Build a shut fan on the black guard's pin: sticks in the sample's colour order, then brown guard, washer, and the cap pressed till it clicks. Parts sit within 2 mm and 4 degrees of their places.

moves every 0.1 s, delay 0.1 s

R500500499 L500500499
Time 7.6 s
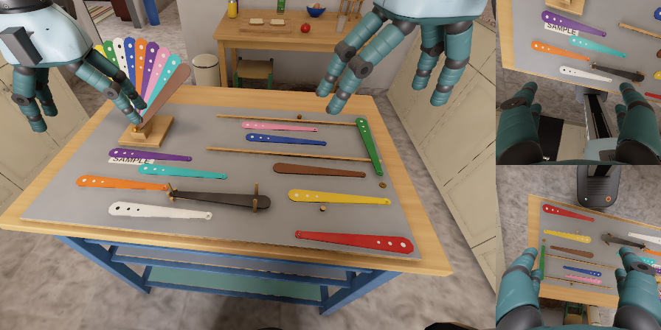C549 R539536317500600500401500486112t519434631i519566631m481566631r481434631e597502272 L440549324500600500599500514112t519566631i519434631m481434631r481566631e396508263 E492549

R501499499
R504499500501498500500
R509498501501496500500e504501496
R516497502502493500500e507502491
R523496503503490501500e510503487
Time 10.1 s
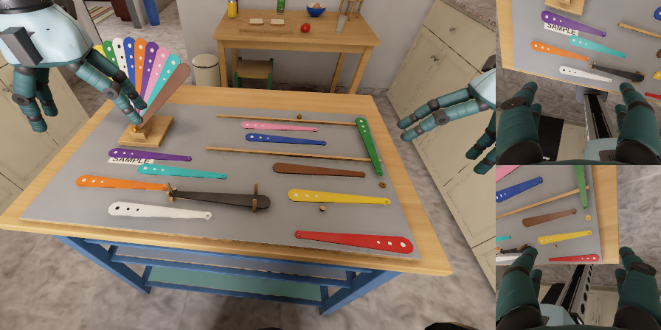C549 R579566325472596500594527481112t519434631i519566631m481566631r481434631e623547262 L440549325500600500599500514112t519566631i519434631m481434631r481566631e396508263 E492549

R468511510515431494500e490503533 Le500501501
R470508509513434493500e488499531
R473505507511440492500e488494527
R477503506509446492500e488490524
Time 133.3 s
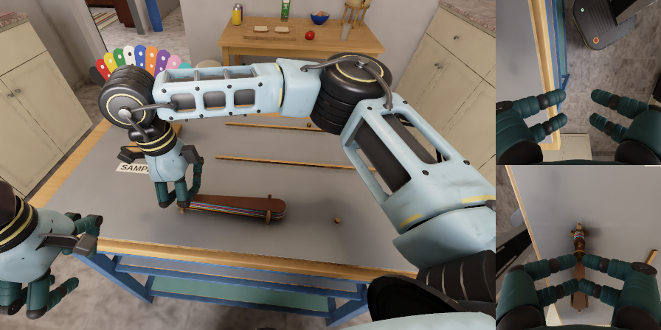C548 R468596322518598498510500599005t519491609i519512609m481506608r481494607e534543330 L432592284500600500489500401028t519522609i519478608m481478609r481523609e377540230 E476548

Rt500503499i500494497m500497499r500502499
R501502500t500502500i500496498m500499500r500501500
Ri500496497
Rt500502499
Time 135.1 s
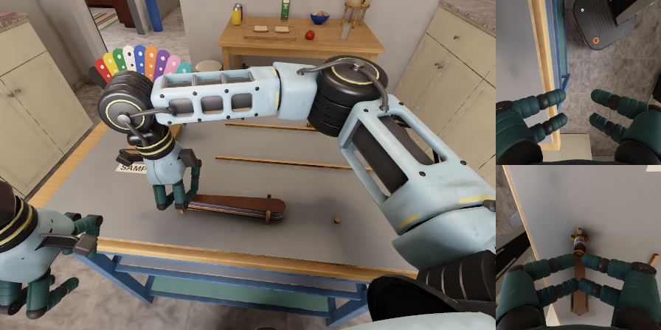C548 R467597322517598498510500599005t519490610i519511609m481507609r481494608e534544330 L432592284500600500489500401028t519522609i519478608m481478609r481523609e377540230 E476548

R502501501
R501504500
R501506500
R501508499
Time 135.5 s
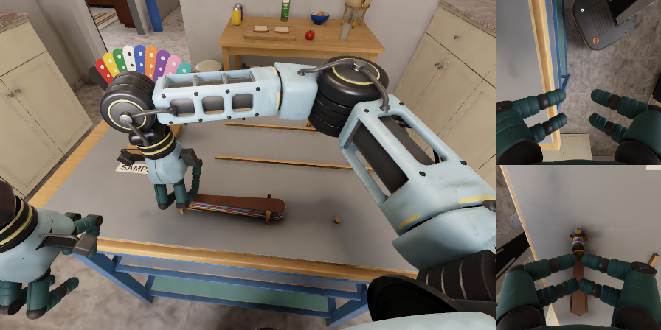C548 R467597323517598498510500599005t519491609i519512609m481507609r481494608e534544330 L432592284500600500489500401028t519522609i519478608m481478609r481523609e377540230 E476548

R501508499t500502499i500497498m500499499r500501499
R501506499t500501500i500499500
R501504500t500499500i500501500m500501500r500499500
Rt500496500i500504500m500503500r500497500
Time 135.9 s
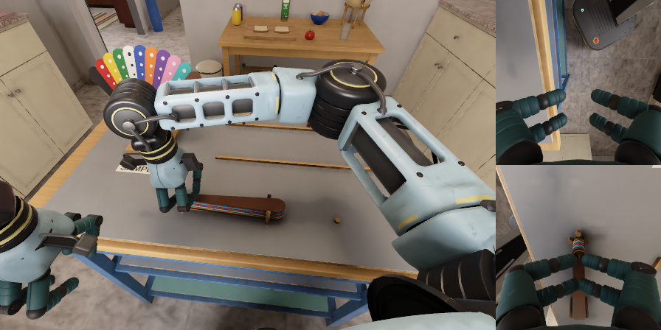C548 R467600323517598498510500599005t519491609i519512610m481507609r481494608e534545330 L432592284500600500489500401028t519522609i519478608m481478609r481523609e377540230 E476548

Rt500494500i500506500m500505500r500495500
Rt500491500i500509500m500511500r500489500
Ri500505499r500490500
hold
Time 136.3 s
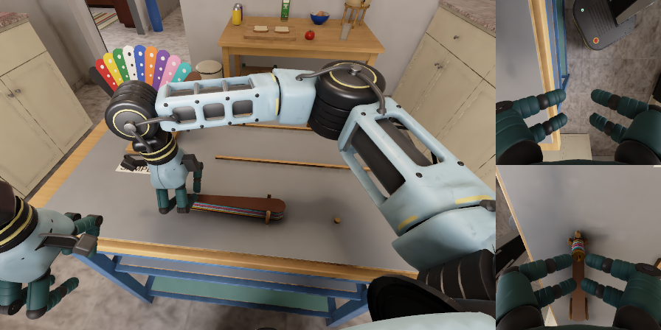C548 R467600323517598498510500599019t519483609i519518610m481514609r481486609e534546330 L432592284500600500489500401028t519522609i519478608m481478609r481523609e377540230 E476548

Rr500496500
Rm500502500
hold
hold
R510491506501504501500 L492498495
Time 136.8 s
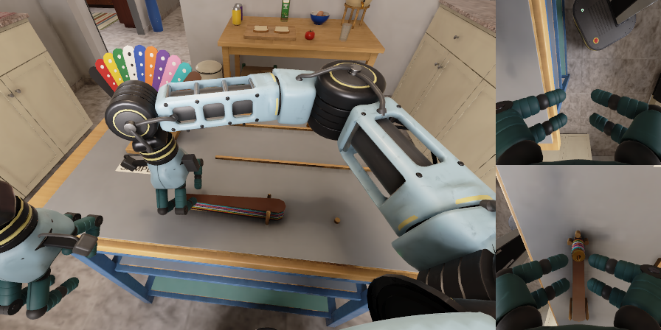C548 R467600323517598498510500599023t519481609i519520609m481519609r481481609e534546330 L432592284500600500489500401028t519522609i519478608m481478609r481523609e377540230 E476548

R520484515502509501500 L484497491
R536480529503516502500 L477498488e494502472
R549481540504522503500 L477500488
R558487548504526503500 L484501492
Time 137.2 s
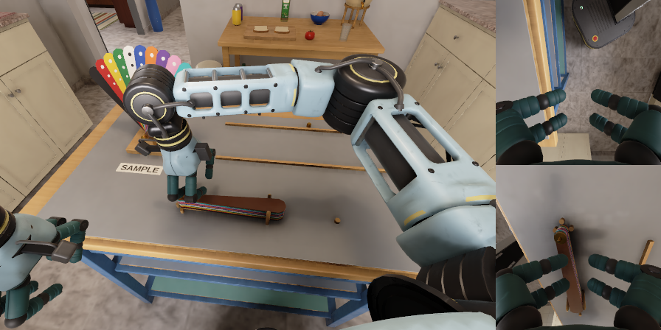C548 R477596331515599499526497597023t519481609i519520609m481520609r481481609e546544332 L425592281500600500489500401028t519522609i519478608m481478609r481523609e376542222 E476548

R562494552504528503500
R563498553504529503500 L498500498
R563500553504529503500 L500500499
R563500552503529503500
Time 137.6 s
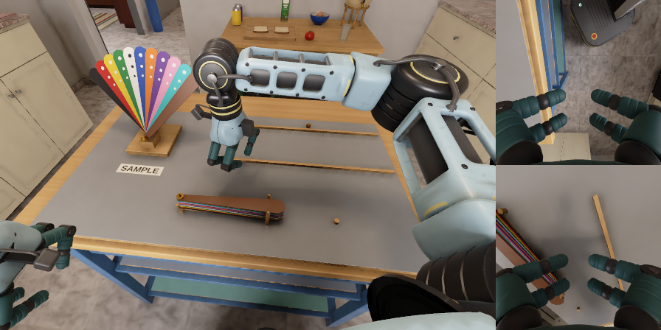C548 R495594347510599499552495585023t519481609i519520609m481520609r481481609e561544331 L422592280500600500489500401028t519522609i519478608m481478609r481523609e375543220 E476548

R563500552503529503500
R563499552503529503500e535501487
R563500552503529502500
R563500552503529502500
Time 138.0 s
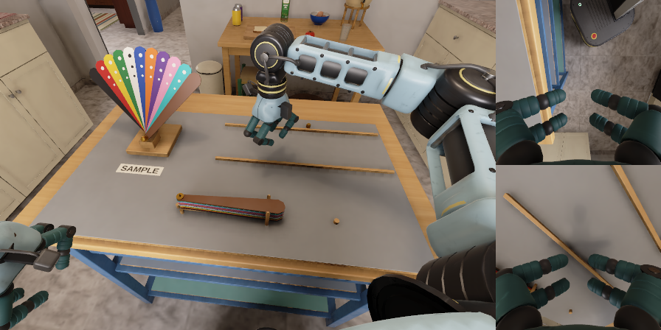C548 R515594365506600499578496562023t519481609i519520609m481520609r481481609e576546327 L422592280500600500489500401028t519522609i519478608m481478609r481523609e375543220 E476548

R562500552502529503500
R561504551502528503500
R558510549502527503500
R547521539502521502500
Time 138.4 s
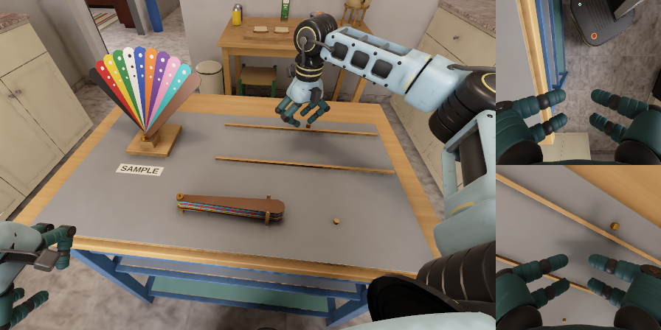C548 R538596385501600499596499529023t519481609i519520609m481520609r481481609e583547324 L422592280500600500489500401028t519522609i519478608m481478609r481523609e375543220 E476548

R533529527502515501500
R518528514501508500500
R508521506
R502511501
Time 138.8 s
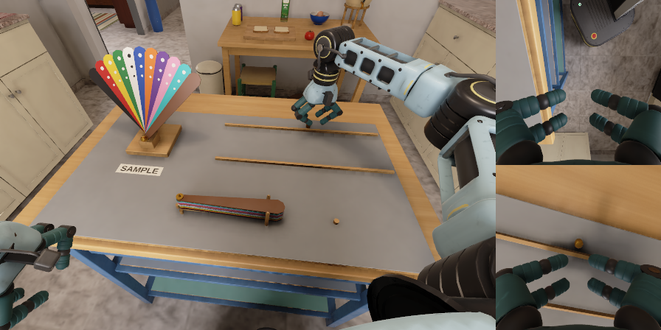C548 R547604392500600499599501516023t519481609i519520609m481520609r481481609e582550324 L422592279500600500489500401028t519522609i519478608m481478609r481523609e375543220 E476548

hold
hold
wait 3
R499500499
R498499498
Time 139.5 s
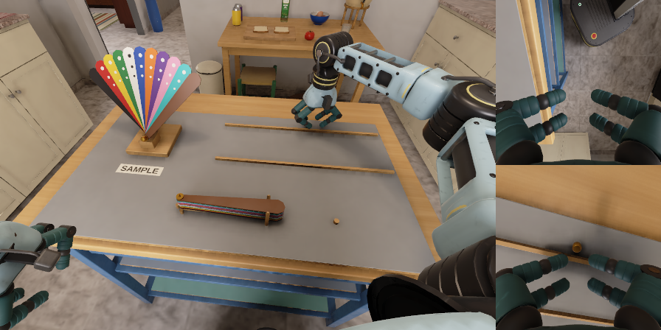C548 R547606392500600500599500516023t519481609i519520609m481520609r481481609e582551324 L422592279500600500489500401028t519522609i519478608m481478609r481523609e375543220 E476548

hold
hold
R500499499
hold
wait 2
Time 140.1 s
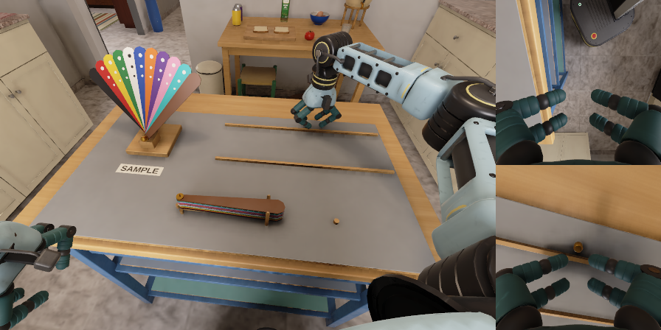C548 R547606392500600500599500516023t519481609i519520609m481520609r481481609e582551324 L422592279500600500489500401028t519522609i519478608m481478609r481523609e375543220 E476548

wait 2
R500502500
R500505500
R500510500
R500513500
R500512500
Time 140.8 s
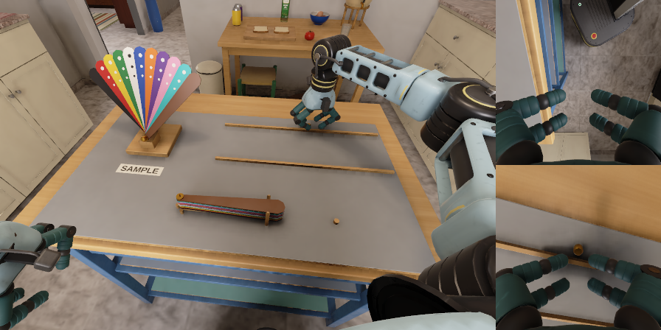C548 R546608393500600500599500516023t519481609i519520609m481520609r481481609e582551324 L422592280500600500489500401028t519522609i519478608m481478609r481523609e375543220 E476548

R500509500501501500500t500505499i500495500m500495500r500505500
R500505499
Rt500505500m500495500
R500500498500500500500t500505500i500495500m500495500r500505500
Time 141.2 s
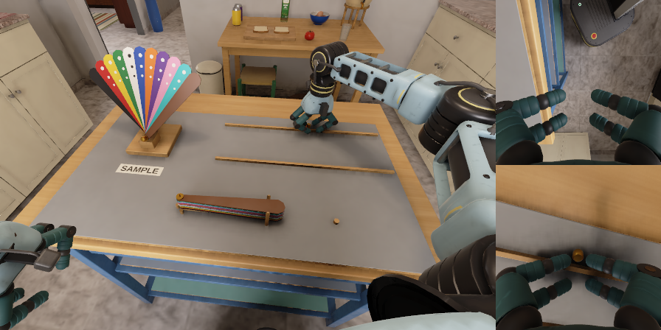C548 R546611393500600500599500515014t519485609i519515609m481515609r481485609e582553324 L422592279500600500489500401028t519522609i519478608m481478609r481523609e375543220 E476548

Rt500505500i500495500m500495500r500505500
Rt500505500i500495500m500495500r500505500
Rt500505500i500495500m500495500r500505500
Rt500499500i500501500m500495500r500505500
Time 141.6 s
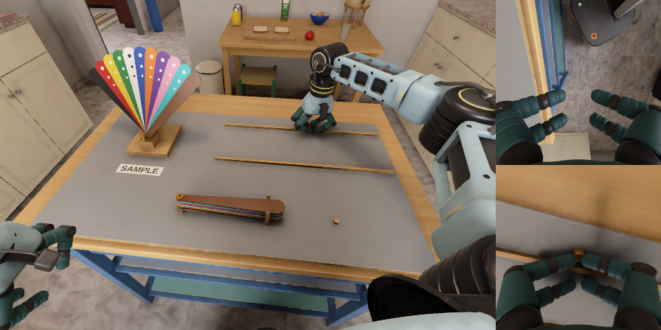C548 R546611393500600500599500515005t519490609i519511609m481510609r481490609e582553324 L422592279500600500489500401028t519522609i519478608m481478609r481523609e375543220 E476548

Rt500499500i500501500m500495500r500505500
Rt500501499i500499499m500499500r500501500
Rt500504498i500495497m500498497r500502497
Rm500498497r500502497
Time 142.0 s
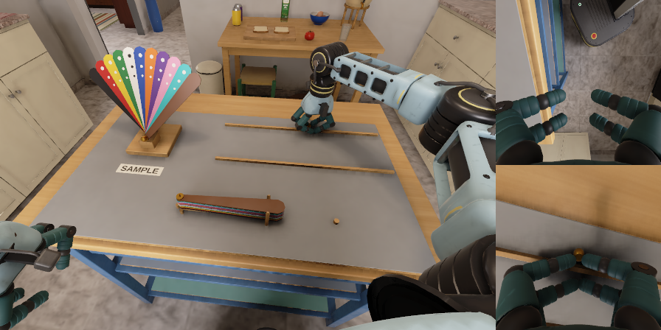C548 R546611393500600500599500515004t519491609i519511609m481507609r481493609e582553324 L422592280500600500489500401028t519522609i519478608m481478609r481523609e375543220 E476548

hold
Rt500503498i500494497m500497498r500503498
Rt500504498
Ri500493496m500496497
Rt500505497r500504497
Ri500492495m500495497r500505497
Rm500496497r500504497
R500495499t500503498i500495497m500498499r500501499
R499488498
R491475492
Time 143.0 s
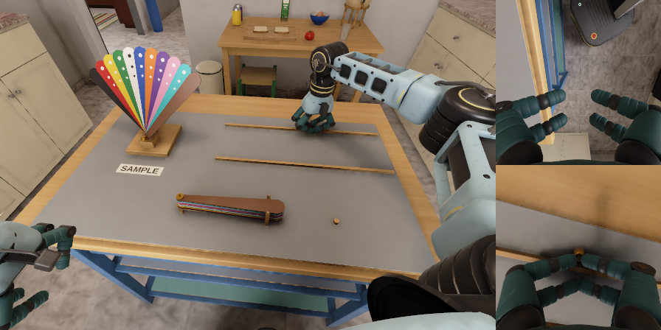C548 R546611393500600500599500515004t519491609i519511609m481506607r481494607e582552324 L422592280500600500489500401028t519522609i519478608m481478609r481523609e375543220 E476548

R478461480r500502499
R463456467e504484497
R451462456t500504498i500494496m500497498r500503498e502486498
R444475449t500504497i500493495m500496497r500504497e497489501
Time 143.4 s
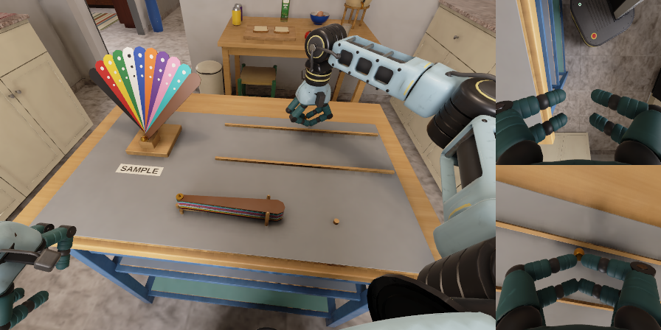C548 R536597384500600501599500515004t519491609i519511609m481506608r481493608e584548323 L422593279500600500489500401028t519522609i519478608m481478609r481523609e375543220 E476548

R440488446t500505497i500492495r500505497
R439496446t500506496i500491494m500495496r500506496
R439499445i500490493m500494496
R439500445t500506495m500494495r500506495
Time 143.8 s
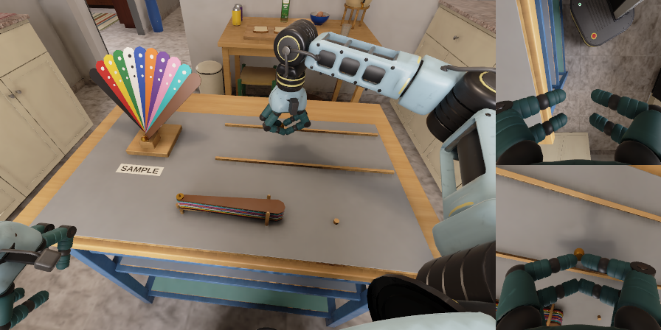C548 R516594366501600501599499515004t519491609i519511609m481506607r481494607e580546325 L422592280500600500489500401028t519522609i519478608m481478609r481523609e375543220 E476548

R439500444
R439500445e465493512
R439500444e459493512
R439500445
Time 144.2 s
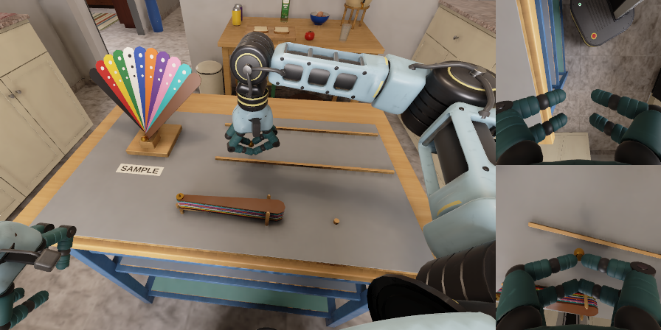C548 R498594351501600501599499515004t519491609i519511609m481505607r481494607e573545328 L422592280500600500489500401028t519522609i519478608m481478609r481523609e375543220 E476548

R438500445
R439500445
R439500445
R445501449
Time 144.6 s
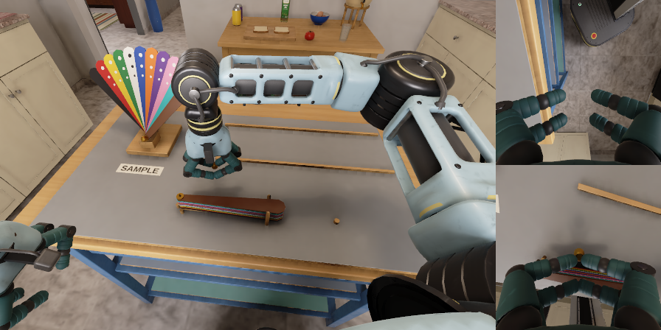C548 R475594330501600501599499515004t519491609i519511609m481505607r481494607e551543331 L422592280500600500489500401028t519522609i519478608m481478609r481523609e375543220 E476548

R455504458
R469506471
R484507484
Rt500505497m500495497r500505497
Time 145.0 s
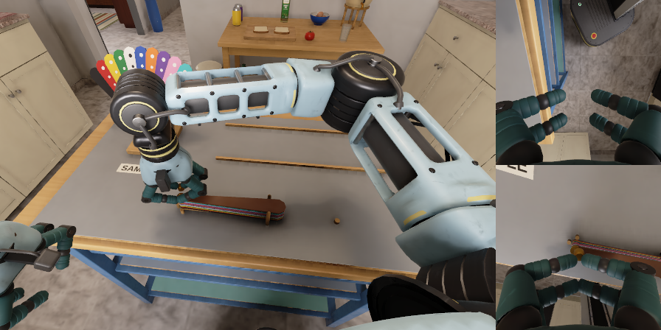C548 R463596320501600501599499515004t519491609i519511609m481505607r481494607e539543331 L423592280500600500489500401028t519522609i519478608m481478609r481523609e376543220 E476548

R500503498t500503498i500493496m500498499r500502499
Ri500494496m500499499r500501499
Rt500503498
Rr500502499
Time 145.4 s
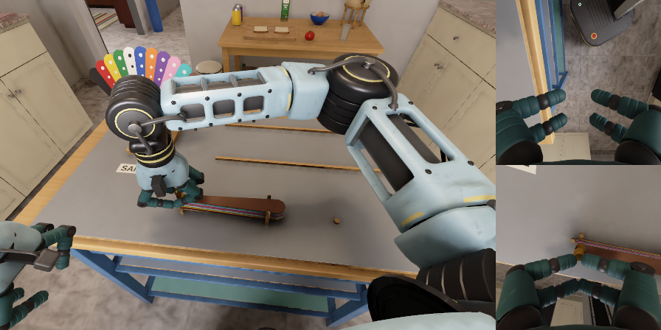C548 R462597319500600500599500515004t519491609i519511609m481506608r481494608e538544330 L423592280500600500489500401028t519522609i519478608m481478609r481523609e375543220 E476548

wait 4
R503500500
hold
hold
R501499499
hold
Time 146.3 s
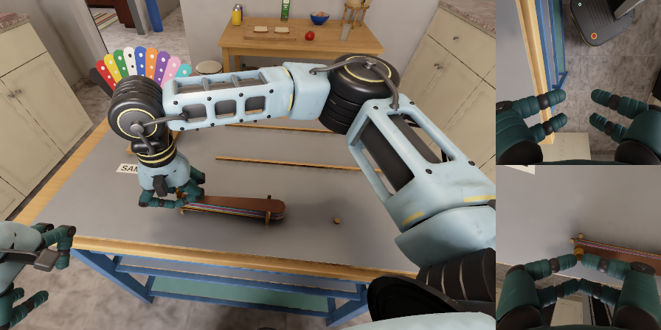C548 R462597319500600500599500515004t519491609i519511609m481506608r481494608e538544330 L423592280500600500489500401028t519522609i519478608m481478609r481523609e375543220 E476548

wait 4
R502501500
R502502500
R502504499
R502506499
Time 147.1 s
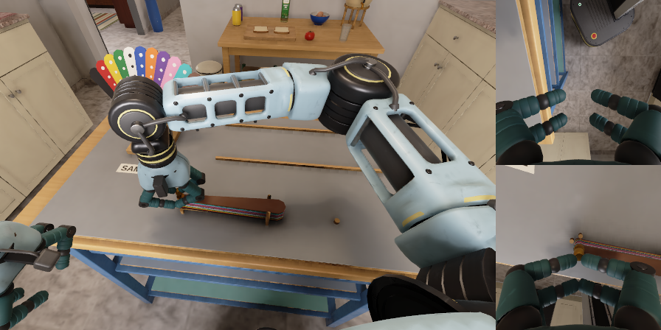C548 R463597319500600500599500515004t519491609i519511609m481506608r481494608e538544330 L423592280500600500489500401028t519522609i519478608m481478609r481523609e375543220 E476548

R501505499
R501504500
R501502500
hold
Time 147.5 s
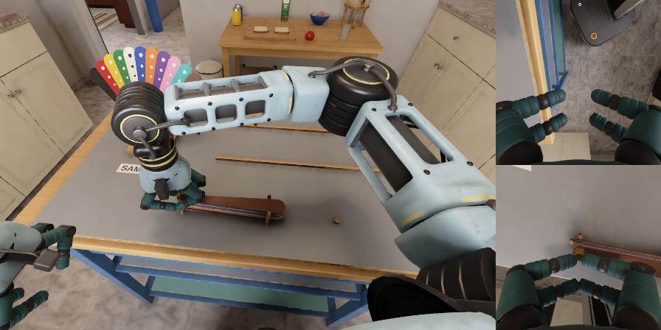C548 R463599319500600500599500515004t519491609i519511609m481506608r481494608e538545331 L423592280500600500489500401028t519522609i519478608m481478609r481523609e375543220 E476548

R501501499
hold
hold
R501501500t500504497i500493495m500496497r500504497
